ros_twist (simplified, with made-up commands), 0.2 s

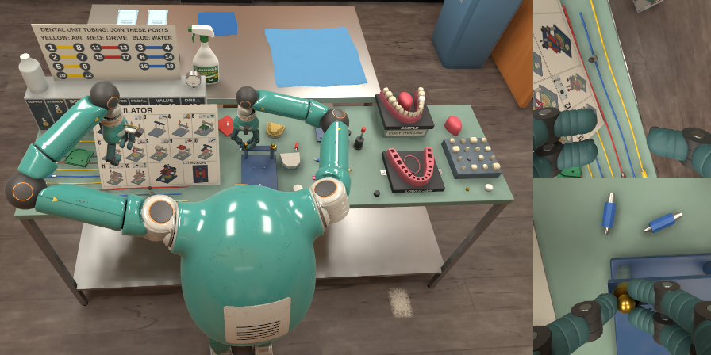R 464 -64 97, 1 0 -100, -13 -99 0, 6, tips 0 -11 145, 12 12 146, -12 12 146. L 289 331 310, 0 0 -100, -91 41 0, 32, tips 0 25 129, 12 -24 130, -12 -24 130. Base. Camera -618 119 1387, 57 -15 -81, -17 -98 6

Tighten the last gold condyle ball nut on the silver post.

right_twist: {linear: {x: 0.002, y: -0.003, z: 0.004}, angular: {x: 0.01, y: 0.01, z: -2.04}}
right_gripper: {position: 0.000}
right_thumb: {thumb_x: 0.000, thumb_y: -0.005, thumb_z: 0.003}
right_index: {index_x: 0.000, index_y: 0.007, index_z: 0.001}
right_middle: {middle_x: 0.000, middle_y: 0.007, middle_z: 0.001}
left_twist: {linear: {x: 0.000, y: 0.000, z: 0.000}, angular: {x: 0.00, y: 0.00, z: 0.00}}
left_gripper: {position: 0.032}
left_thumb: {thumb_x: 0.000, thumb_y: 0.000, thumb_z: 0.000}
left_index: {index_x: 0.000, index_y: 0.000, index_z: 0.000}
left_middle: {middle_x: 0.000, middle_y: 0.000, middle_z: 0.000}
cmd_vel: {linear: {x: 0.000, y: 0.000}, angular: {z: 0.00}}
